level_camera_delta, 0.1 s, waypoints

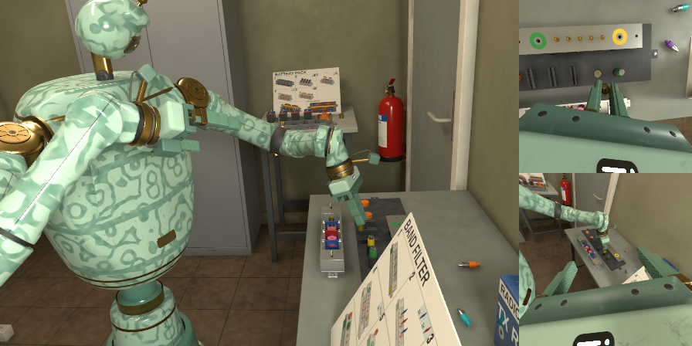R -104 192 757, 70 36 62, 71 -42 -56, 110. L 205 498 988, 32 94 -15, -42 0 -91, 15. Camera 1469, -3 34 94, 100 10 0

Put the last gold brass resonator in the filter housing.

R500500500500500500500 L461491513500490501495
